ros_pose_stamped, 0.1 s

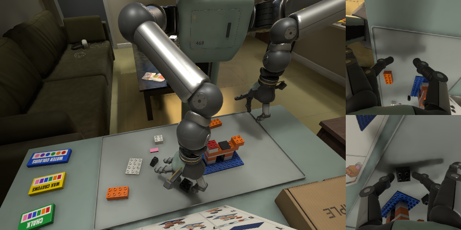R 650 -157 32, -3 -5 -100, -61 -79 5, 39, tips 0 -30 145, 23 99 132, 0 27 146, -23 98 133. L 398 138 87, -5 -2 -100, 97 23 -5, 43, tips 0 31 145, 23 -103 129, 0 -30 147, -23 -100 131. Base. Camera 937 -195 560, -76 1 -65, 4 100 -3
right_pose: {position: {x: 0.6503, y: -0.1573, z: 0.0323}, orientation: {x: 0.946, y: -0.323, z: -0.005, w: 0.026}}
right_gripper: {position: 0.0390}
right_thumb: {thumb_x: 0.0000, thumb_y: -0.0296, thumb_z: 0.1449}
right_index: {index_x: 0.0230, index_y: 0.0993, index_z: 0.1321}
right_middle: {middle_x: 0.0000, middle_y: 0.0271, middle_z: 0.1462}
right_ring: {ring_x: -0.0230, ring_y: 0.0976, ring_z: 0.1335}
left_pose: {position: {x: 0.3983, y: 0.1377, z: 0.0865}, orientation: {x: -0.620, y: -0.784, z: 0.022, w: 0.015}}
left_gripper: {position: 0.0434}
left_thumb: {thumb_x: 0.0000, thumb_y: 0.0313, thumb_z: 0.1451}
left_index: {index_x: 0.0230, index_y: -0.1027, index_z: 0.1291}
left_middle: {middle_x: 0.0000, middle_y: -0.0297, middle_z: 0.1466}
left_ring: {ring_x: -0.0230, ring_y: -0.1002, ring_z: 0.1313}
base: {forward: 0.0000, left: 0.0000, turn_left: 0.000}

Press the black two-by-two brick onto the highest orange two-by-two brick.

right_pose: {position: {x: 0.6503, y: -0.1576, z: 0.0287}, orientation: {x: 0.946, y: -0.323, z: -0.005, w: 0.022}}
right_gripper: {position: 0.0316}
right_thumb: {thumb_x: 0.0000, thumb_y: -0.0247, thumb_z: 0.1449}
right_index: {index_x: 0.0230, index_y: 0.1027, index_z: 0.1286}
right_middle: {middle_x: 0.0000, middle_y: 0.0232, middle_z: 0.1462}
right_ring: {ring_x: -0.0230, ring_y: 0.1023, ring_z: 0.1288}
left_pose: {position: {x: 0.3981, y: 0.1376, z: 0.0866}, orientation: {x: -0.620, y: -0.784, z: 0.022, w: 0.015}}
left_thumb: {thumb_x: 0.0000, thumb_y: 0.0312, thumb_z: 0.1452}
left_index: {index_x: 0.0230, index_y: -0.1028, index_z: 0.1294}
left_middle: {middle_x: 0.0000, middle_y: -0.0296, middle_z: 0.1466}
left_ring: {ring_x: -0.0230, ring_y: -0.1038, ring_z: 0.1277}
base: {forward: -0.0001, left: 0.0000, turn_left: 0.000}
